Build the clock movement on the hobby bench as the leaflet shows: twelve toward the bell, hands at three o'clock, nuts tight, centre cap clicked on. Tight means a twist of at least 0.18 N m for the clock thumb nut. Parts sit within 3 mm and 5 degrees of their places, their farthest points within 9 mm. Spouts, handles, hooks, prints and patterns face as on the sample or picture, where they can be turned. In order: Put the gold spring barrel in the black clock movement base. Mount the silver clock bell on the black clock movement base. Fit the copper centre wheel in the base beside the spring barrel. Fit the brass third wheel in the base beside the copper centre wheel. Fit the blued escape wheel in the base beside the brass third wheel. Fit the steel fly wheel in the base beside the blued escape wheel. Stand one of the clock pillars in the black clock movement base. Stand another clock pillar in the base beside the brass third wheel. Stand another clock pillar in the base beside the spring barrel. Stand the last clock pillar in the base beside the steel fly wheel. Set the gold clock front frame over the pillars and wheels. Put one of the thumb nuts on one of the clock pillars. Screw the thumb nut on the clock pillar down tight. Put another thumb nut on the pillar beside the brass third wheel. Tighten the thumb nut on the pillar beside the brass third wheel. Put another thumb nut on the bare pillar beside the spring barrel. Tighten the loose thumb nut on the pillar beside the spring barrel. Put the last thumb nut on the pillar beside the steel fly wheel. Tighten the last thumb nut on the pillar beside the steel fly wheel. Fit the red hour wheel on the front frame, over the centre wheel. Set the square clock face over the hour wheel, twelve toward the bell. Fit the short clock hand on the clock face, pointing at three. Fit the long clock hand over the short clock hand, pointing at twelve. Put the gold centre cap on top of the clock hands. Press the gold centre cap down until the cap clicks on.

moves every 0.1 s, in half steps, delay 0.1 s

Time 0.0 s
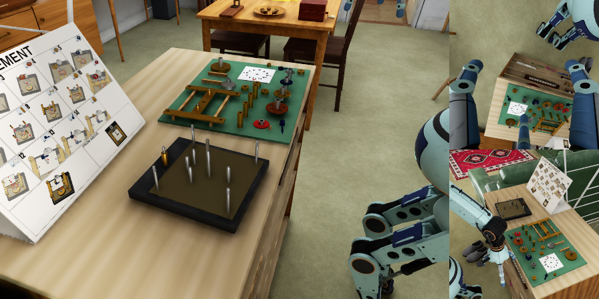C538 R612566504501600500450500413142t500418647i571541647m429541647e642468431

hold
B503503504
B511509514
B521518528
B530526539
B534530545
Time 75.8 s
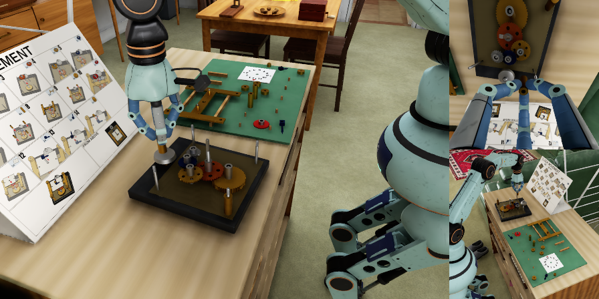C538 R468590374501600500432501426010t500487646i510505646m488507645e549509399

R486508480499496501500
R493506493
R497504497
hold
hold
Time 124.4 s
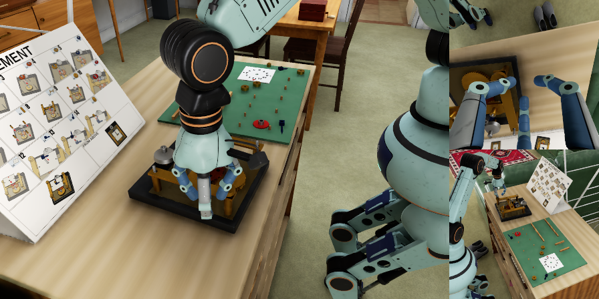C538 R493603350502600499416501445037t500477645i524514646m476514646e558501389

R505502531500476500500t500495501
R518502522501476501500
R527502511501476501500t500493502
R535500497500474500500
R539500485500476500500t500494502
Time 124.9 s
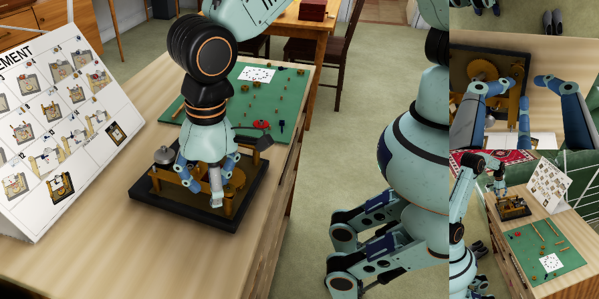C538 R496603354502600499429501429039t500474646i524514646m476514646e560498392

R537502473500476500500t500497501
R531502465500476500500t500501500
R516500465500476500500t500504499
R502500470500476500500t500504499
R489500480500476500500t500504499
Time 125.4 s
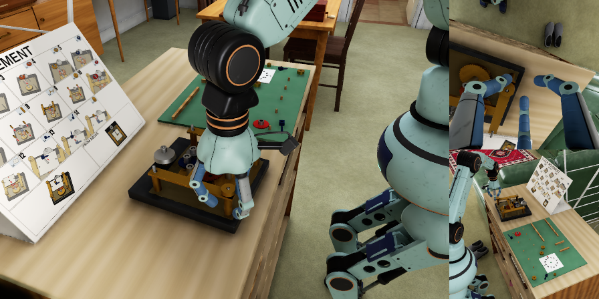C538 R503603346502600500449501414042t500469648i524514646m476514646e563496388

R479500487500476500500t500503499
R472500496500476500500t500503499
R464500512500476500500
R473502523500474500500t500499500
R487502529500474500500t500496501
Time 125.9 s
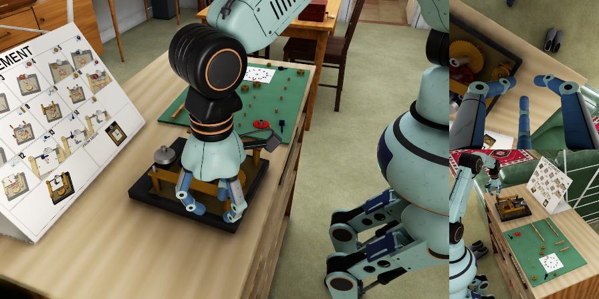C538 R497603346503600500468501405037t500476645i524514646m476514646e561500387

R502500528500476500500
R515500522500476500500t500496501
R529500516500476500500t500496501
R539500509500476500500t500496501
R548500498500476500500t500498501
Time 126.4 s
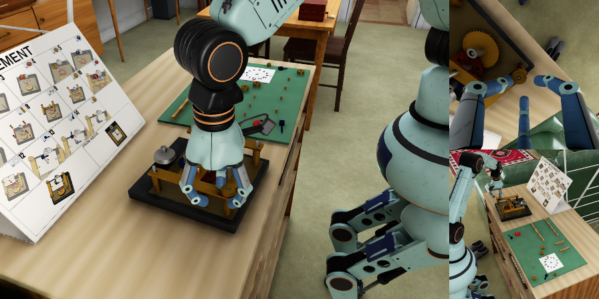C538 R499603352502600501491501400041t500470647i524514646m476514646e562497390

R544500488500478500500
R532500481500478500500t500503499
R520502478500476500500t500504499
R505500476500476500500t500504499
R491500476500476500500
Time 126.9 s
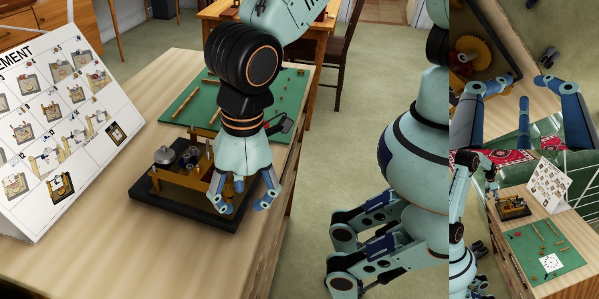C538 R508603348502600501513501401041t500470647i524514646m476514646e566493389

R478500480500476500500t500503499
R466500488500474500500t500501500
R466502502500474500500t500498501
R473502515499476501500t500496501
R485500522499476501500t500495501
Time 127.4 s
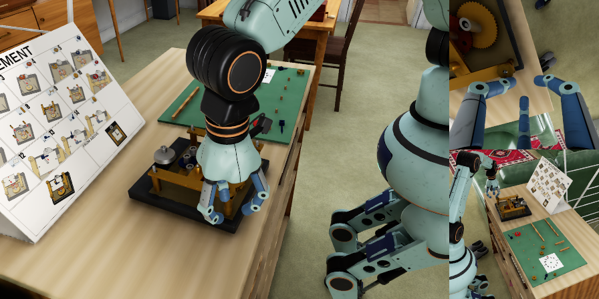C538 R501603346502600502538501407038t500476646i524514646m476514646e563497387

R499500528500476500500t500495501
R505502537500478500500t500495502
R509500541500482500500t500497501
R509500533500488500500t500498501
R504500518500492500500t500501500
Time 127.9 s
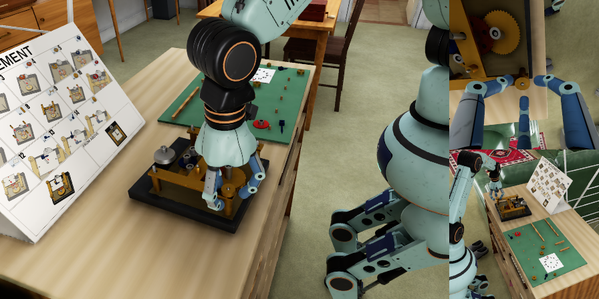C538 R502603354501600501554501416041t500470647i524514646m476514646e564494392

hold
R500500503t500502499
hold
hold
R509500489
R518500478
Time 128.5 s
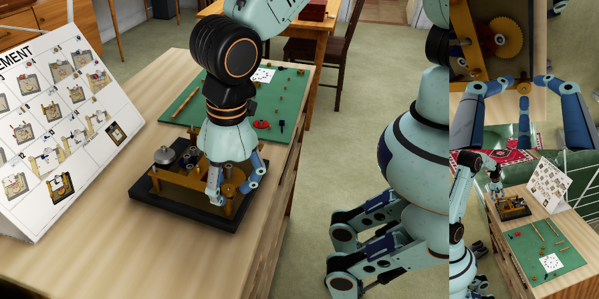C538 R503603354501600502555501417040t500472646i524514646m476514646e564494392

R527500488
R533500499
R533500497t500505499
R526500484t500506499
R511500473
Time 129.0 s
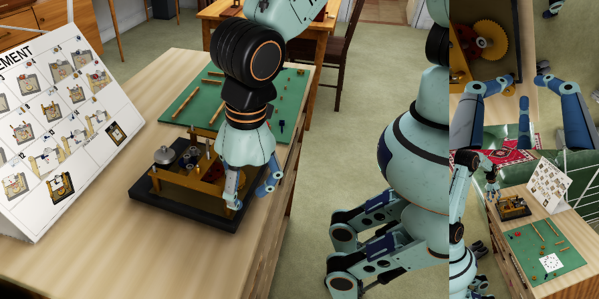C538 R510603352501600502555501417040t500472647i524514646m476514646e568491391

R497500467
R480500470500500500500
R467500474
R461502488t500497501
R462502503t500495501
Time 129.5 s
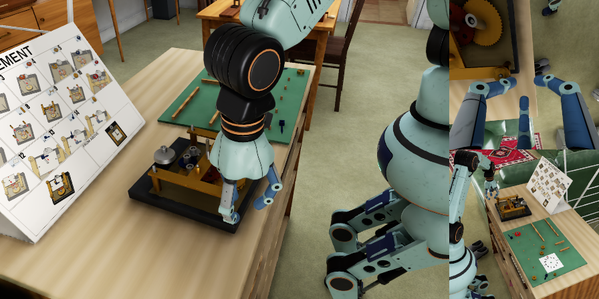C538 R506603345501600502555501416037t500476646i524514646m476514646e565495387

R474500519t500495501
R489502527t500494501
R506500530t500496501
R522500532
R533500526
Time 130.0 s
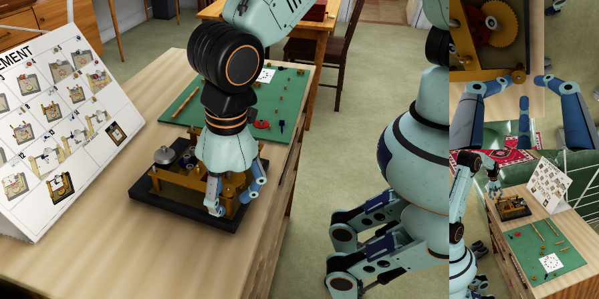C538 R503603350501600502555501417042t500469647i524514646m476514646e564495389

R538500514
R535500497t500504499
R526500484t500504499
R511500473t500504499
R498500469t500504500
